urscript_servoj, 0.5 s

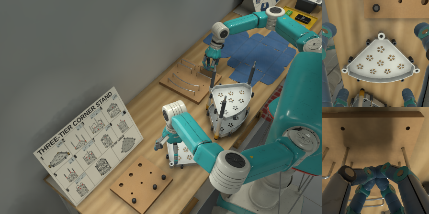R joints 66 61 -62 96 93 -73 -77, 504 -238 79, 7 30 -95, -56 80 21, 0, tips 0 -5 121, 6 0 122, 0 7 122, -7 0 122. L joints 107 80 -101 104 -70 80 71, 449 355 198, -1 1 -100, 85 52 0, 120, tips 0 67 123, 67 0 124, 0 -66 123, -66 0 123. Torso joints 401. Camera 204 987 1268, 27 -57 -77, -91 -42 0
servoj([1.1481, 1.0671, -1.0775, 1.6799, 1.6208, -1.2710, -1.3485]) # right
rq_move(255) # right
set_thumb([0.000, -0.005, 0.121]) # right
set_index([0.006, 0.000, 0.122]) # right
set_middle([0.000, 0.007, 0.122]) # right
set_ring([-0.007, 0.000, 0.122]) # right
servoj([1.8629, 1.4028, -1.7583, 1.8212, -1.2221, 1.3943, 1.2473]) # left
rq_move(13) # left
set_thumb([0.000, 0.067, 0.123]) # left
set_index([0.067, 0.000, 0.124]) # left
set_middle([0.000, -0.066, 0.123]) # left
set_ring([-0.066, 0.000, 0.123]) # left
set_torso([0.401])

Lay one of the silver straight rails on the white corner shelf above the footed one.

servoj([1.4016, 1.0150, -1.0808, 1.6463, 1.6697, -1.5955, -1.1834]) # right
set_thumb([0.000, 0.016, 0.104]) # right
set_index([-0.026, 0.000, 0.091]) # right
set_middle([0.000, -0.024, 0.092]) # right
set_ring([0.025, 0.000, 0.092]) # right
set_thumb([0.000, 0.066, 0.123]) # left
set_middle([0.000, -0.067, 0.124]) # left
